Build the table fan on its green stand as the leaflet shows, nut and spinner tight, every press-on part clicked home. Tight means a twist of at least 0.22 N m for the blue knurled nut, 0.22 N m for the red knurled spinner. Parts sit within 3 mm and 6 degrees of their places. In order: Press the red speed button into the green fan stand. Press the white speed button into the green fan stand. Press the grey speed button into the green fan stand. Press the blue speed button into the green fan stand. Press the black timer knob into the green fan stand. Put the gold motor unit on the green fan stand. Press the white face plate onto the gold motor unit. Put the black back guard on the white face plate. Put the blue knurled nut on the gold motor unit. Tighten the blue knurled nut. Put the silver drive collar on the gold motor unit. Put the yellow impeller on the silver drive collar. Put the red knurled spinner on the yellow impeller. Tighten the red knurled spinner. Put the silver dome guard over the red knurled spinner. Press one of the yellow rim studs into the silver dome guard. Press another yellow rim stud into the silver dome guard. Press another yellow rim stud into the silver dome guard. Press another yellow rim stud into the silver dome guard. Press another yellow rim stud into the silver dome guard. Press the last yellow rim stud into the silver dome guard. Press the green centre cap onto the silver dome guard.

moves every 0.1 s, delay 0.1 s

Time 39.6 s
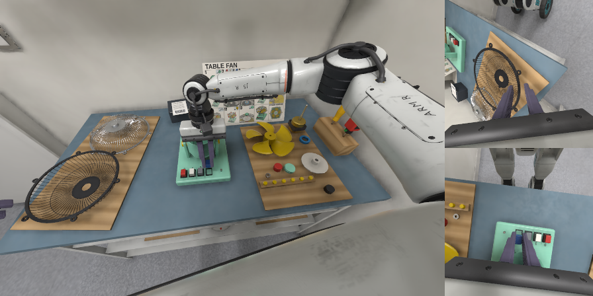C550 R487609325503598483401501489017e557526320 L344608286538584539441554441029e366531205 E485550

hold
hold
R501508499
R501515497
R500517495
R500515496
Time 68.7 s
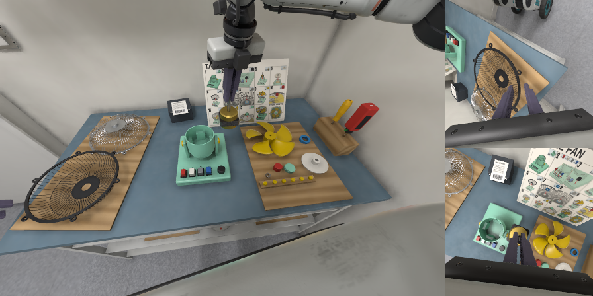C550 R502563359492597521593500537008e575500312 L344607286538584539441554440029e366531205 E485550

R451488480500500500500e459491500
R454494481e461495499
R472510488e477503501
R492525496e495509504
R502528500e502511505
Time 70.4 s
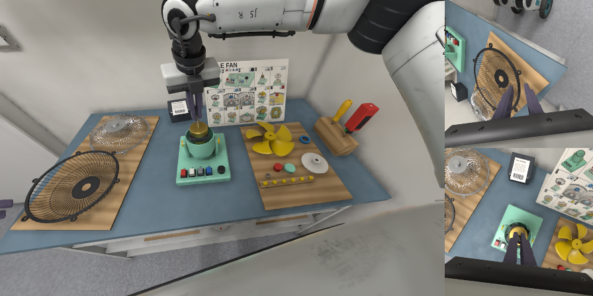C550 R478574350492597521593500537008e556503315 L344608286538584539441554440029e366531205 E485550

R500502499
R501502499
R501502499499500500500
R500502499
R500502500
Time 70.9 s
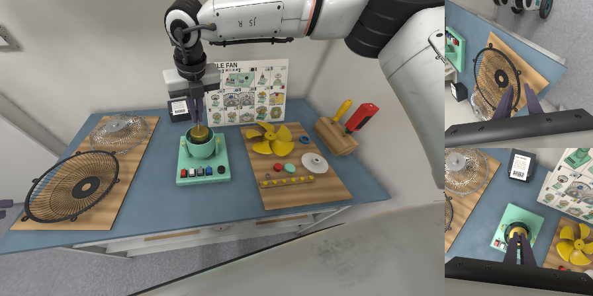C550 R478577349492598520593500537008e556504315 L344608286538584539441554440029e366531205 E485550

R500502499
R500503499
R500503499
R500497500500500500500
R500497500
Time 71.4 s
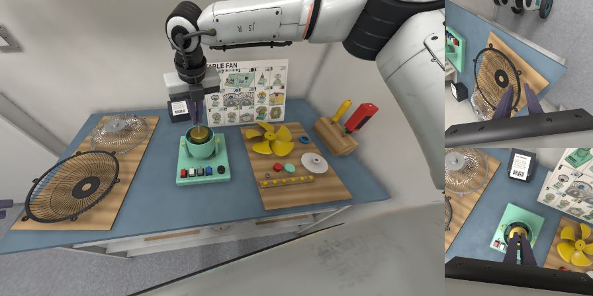C550 R478578350492597521593500537008e556505316 L344608286538584539441554441029e366531205 E485550

hold
hold
hold
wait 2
R500499499
R500501499
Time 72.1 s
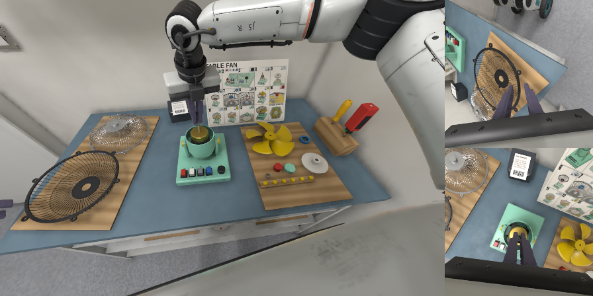C550 R478578350492598521593500537008e556505316 L344608286538584539441554440029e366531205 E485550

R500503499
R500506499
R500498500500500500500
R500498500499500500500
hold
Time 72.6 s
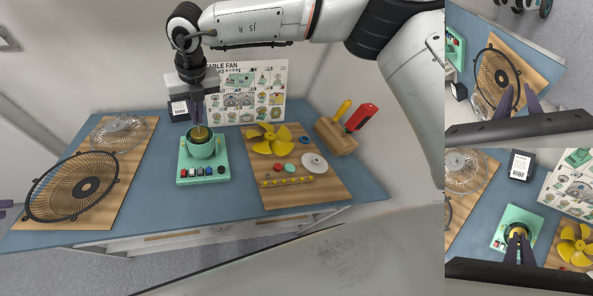C550 R478578349492597521593500537008e556505315 L344608286538584539441554440029e366531205 E485550

hold
hold
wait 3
R500499499
R500500499
hold
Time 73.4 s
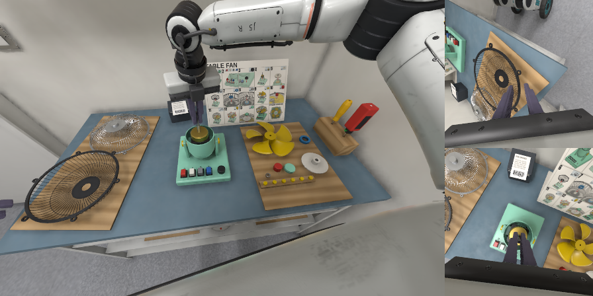C550 R478578350492597521593500537008e556505316 L344608286538584539441554441029e366531205 E485550

hold
R500501500
hold
R500500499
hold
R499500499
R498500500
R499500501
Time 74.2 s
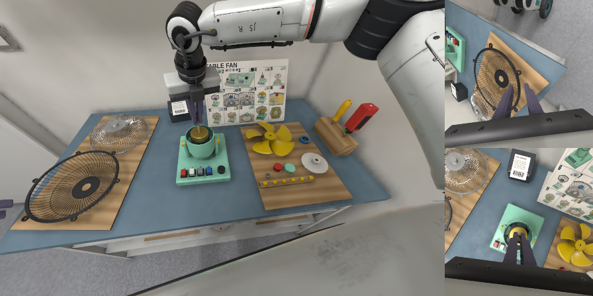C550 R478578350492597521593500536008e556505316 L344608286538584539441554441029e366531205 E485550

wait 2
R500499501
R501499501
hold
R502499500
R502500499
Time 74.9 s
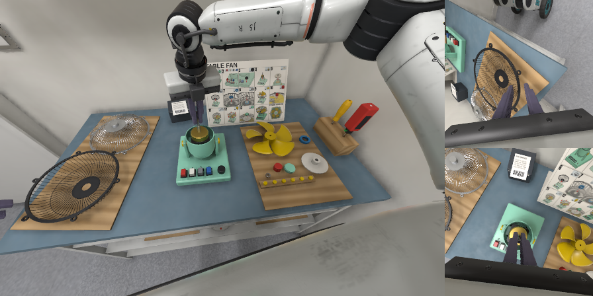C550 R478578350492597521593500537008e557505316 L344608286538584539441554441029e366531205 E485550

R501500498
hold
R500500498
R499500497
hold
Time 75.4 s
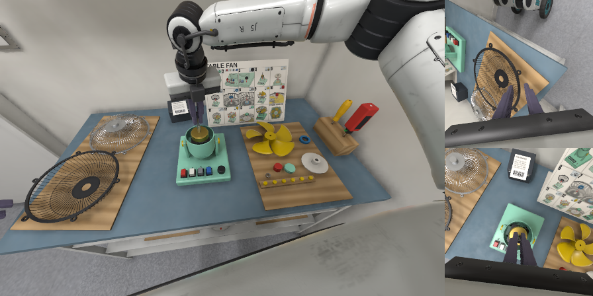C550 R479578349492597521593500537008e557505316 L344608286538584539441554441029e366531205 E485550

R498499498
R497499499
R496500499
R497500501
R499500502
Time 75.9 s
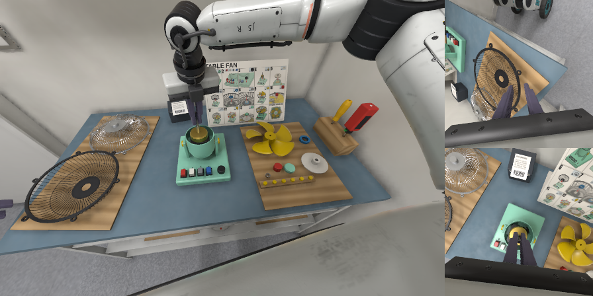C550 R478578349492597521593500536008e556505316 L344608286538584539441554441029e366531205 E485550

R499499503
R500499503
R500499504
R501499504
R502499504
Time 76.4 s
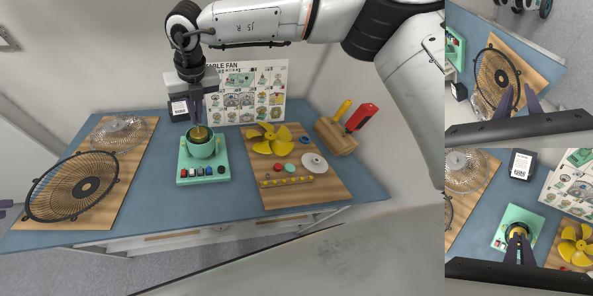C550 R478578350491598519593501537008e556505316 L344608286538584539441554441029e366531205 E485550

R502499505
R503499505
R504499504
R504499504
R505499504
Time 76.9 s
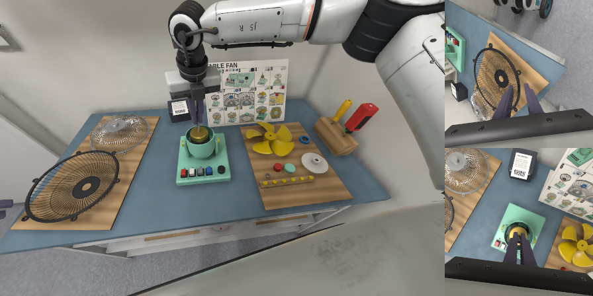C550 R478578350490598519593502537008e557506316 L344608286538584539441554441029e366531205 E485550

R503499503
hold
R501499502
hold
hold
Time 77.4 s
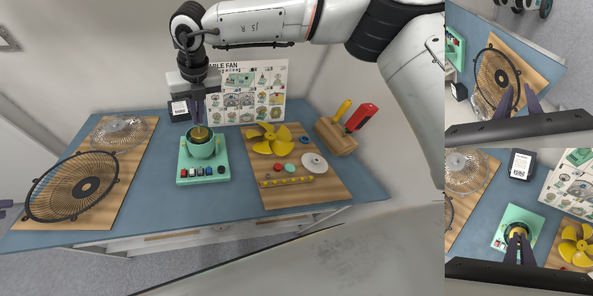C550 R479578350490598519593502537008e557505316 L344608286538584539441554441029e366531205 E485550

R502499502
R503499501
hold
hold
R502500501
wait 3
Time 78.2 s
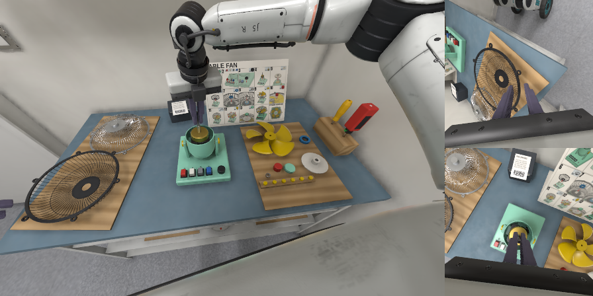C550 R479578350490597520593502537008e558505316 L344608286538584539441554441029e366531205 E485550

hold
R502499500
R502500498
hold
R502500498
R502500497
R501500496
R500500496
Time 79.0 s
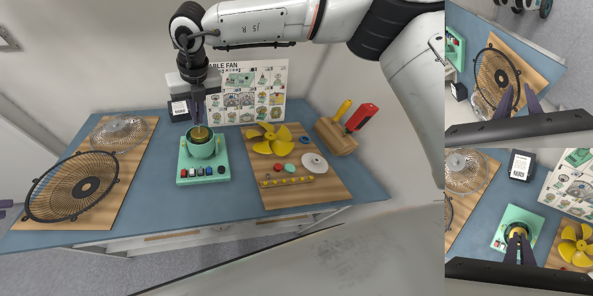C550 R479578349490597521593501537008e557505316 L344608286538584539441554440029e366531205 E485550

hold
R499500498
hold
R498500499
R497500499
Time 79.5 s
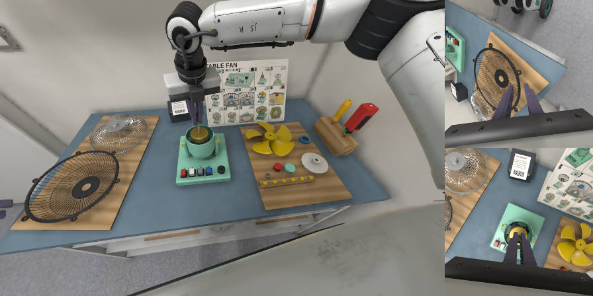C550 R478578349492597521593500537008e556505316 L344608286538584539441554440029e366531205 E485550

R496499500
R496500501
R497500502
hold
R498499503
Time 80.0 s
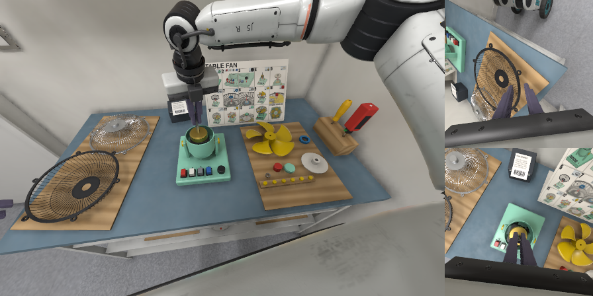C550 R478578349492598520593500537008e555505316 L344607286538584539441554441029e366531206 E485550

R498499504
R498499504
R499499504
R499499504
R500499505
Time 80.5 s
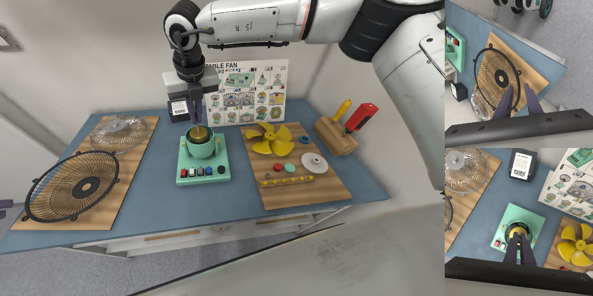C550 R478578350492598519593500537008e555505316 L344607286538584539441554441029e366531205 E485550

R501499505
R502499505
R502498506
R503498506
R504499505
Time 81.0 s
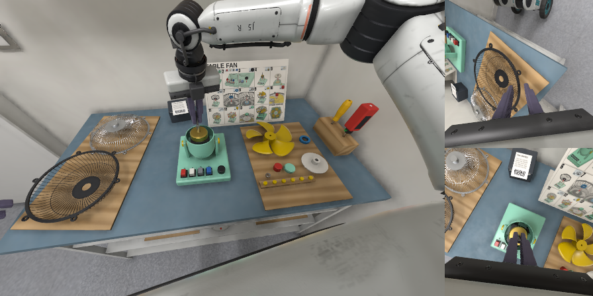C550 R478578350491598518593502537008e556506316 L344608286538584539441554441029e366531206 E485550

R504499505
R504499505
R503499504
R502499503
R501499502
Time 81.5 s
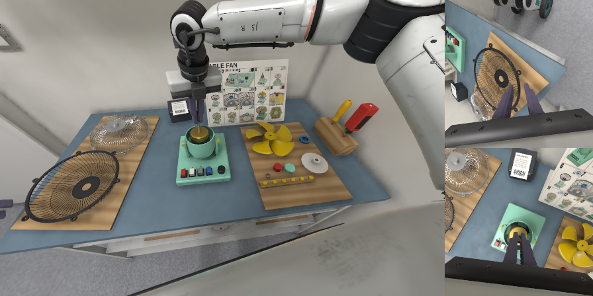C550 R479578350490598518593503537008e557506316 L344608286538584539441554441029e366531205 E485550

hold
hold
R503499503
R504499502
hold
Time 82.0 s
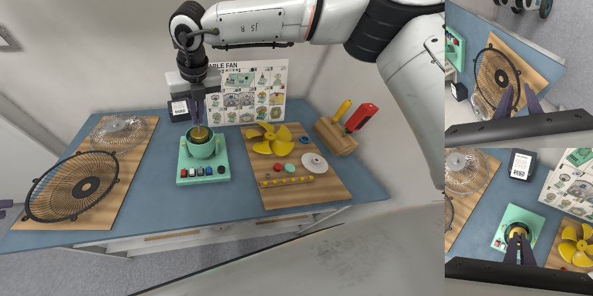C550 R479578350490598519593502537008e557506316 L344608286538584539441554441029e366531205 E485550

hold
R504499501
R504499500
R503499499
R503500499
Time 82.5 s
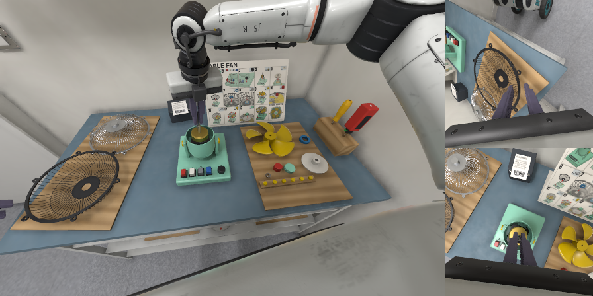C550 R479578350490597520593502537008e558505316 L344608286538584539441554440029e366531205 E485550

R503500498
R503500496
R502500496
R501500497
hold
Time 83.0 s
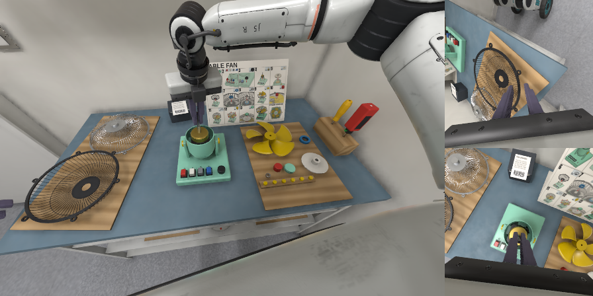C550 R479578349490597521593501537008e558505316 L344608286538584539441554441029e366531205 E485550

R500500499
hold
R499499499
R498499499
R498500501
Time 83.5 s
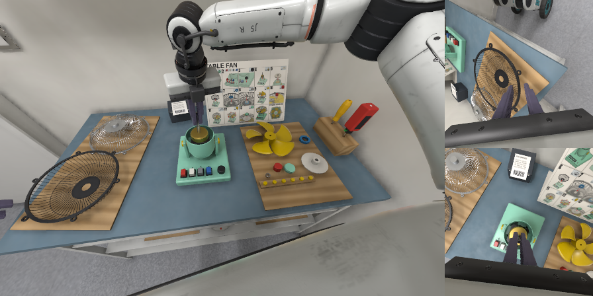C550 R478578349491597521593500536008e556505316 L344608286538584539441554441029e366531205 E485550

R498500502
R498499502
R498499503
R500500502
R501500501
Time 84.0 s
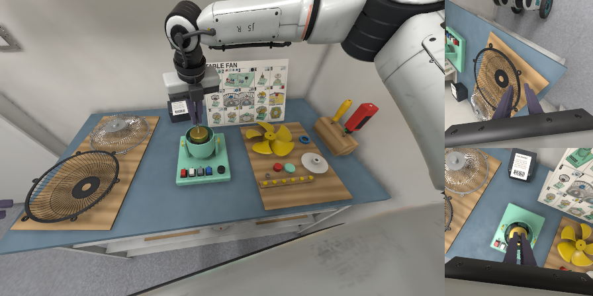C550 R478578350492598520593500537008e556505316 L344608286538584539441554441029e366531205 E485550

R502500501500502500500
R502499501
R502499501500500499500
R501499501501497499500
R501499500
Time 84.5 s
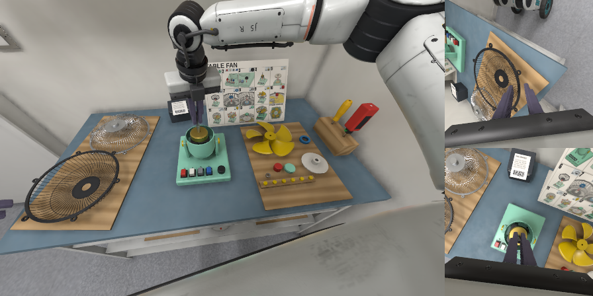C550 R478578350490598520593502536008e557506316 L344608286538584539441554441029e366531205 E485550

R501500500501500498500
R501500500500503498500
hold
R501500500500500499500
R501500499501497499500
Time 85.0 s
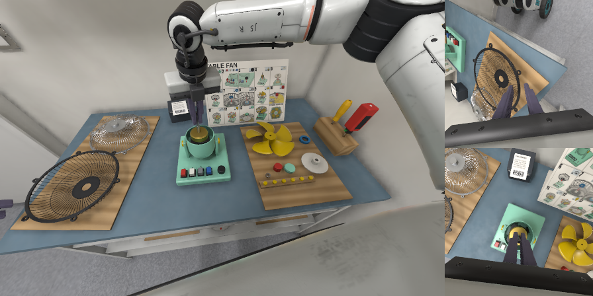C550 R478578350491598520593502535008e557506316 L344608286538584539441554441029e366531205 E485550

R501500500
R500500500
R500500500500502499500
R500500500500504499500
R499500501500502499500
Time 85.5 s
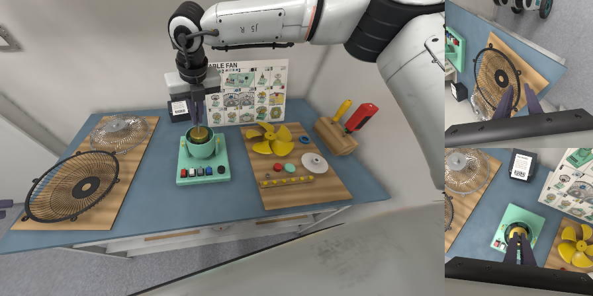C550 R478578349491597520593501536008e557506316 L344608286538584539441554441029e366531205 E485550

R500500502500498499500
R500499502500496499500
hold
R500500501501502499500
R501500501501504499500
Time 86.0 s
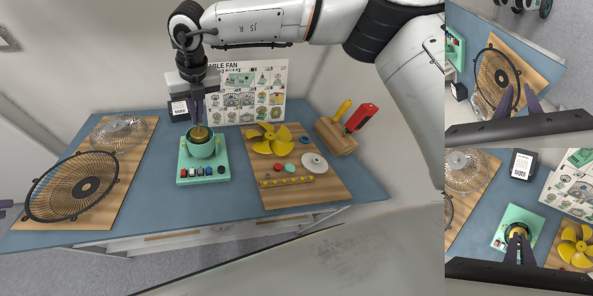C550 R478578350491598519593501538008e556506316 L344608286538584539441554441029e366531205 E485550

R502500500
R502500500500499499500
R501499500500497499500
R502499499
R501500498501500499500
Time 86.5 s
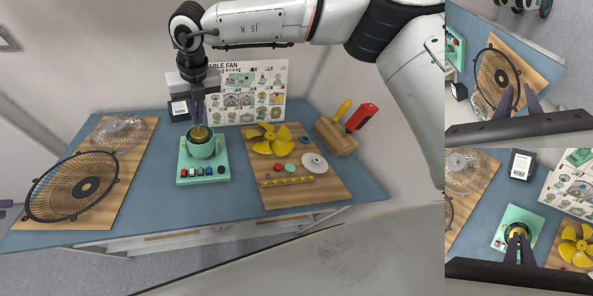C550 R478578350490598520593502537008e557506316 L344608286538584539441554441029e366531205 E485550

R500500498500503499500
hold
R499500499500499499500
R498500498500497499500
R498500499499497499500
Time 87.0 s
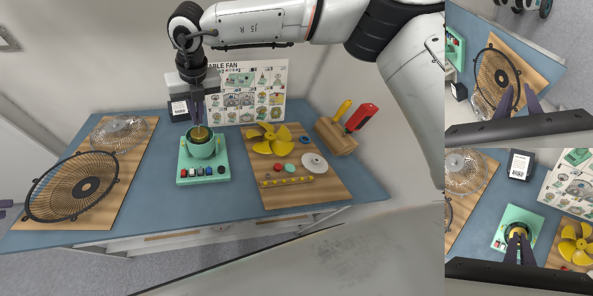C550 R478578349491597521593501536008e557505316 L344608286538584539441554441029e366531205 E485550

R497499500499499500500
R498500500499502500500
R498500500499503500500
R499499501500501500500
R501499502500498500500
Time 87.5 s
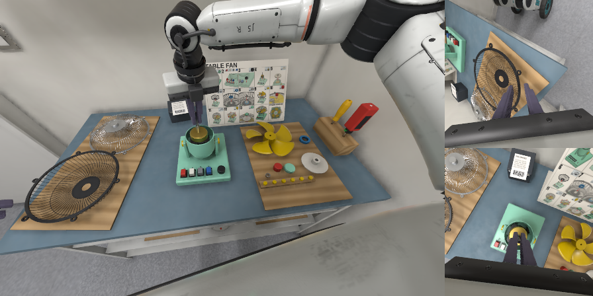C550 R478578349492598520594500535008e555506316 L344608286538584539441554441029e366531205 E485550

R501499503500497500500
R502499502
R503499502501502500500
R503499502501503499500
R503500501
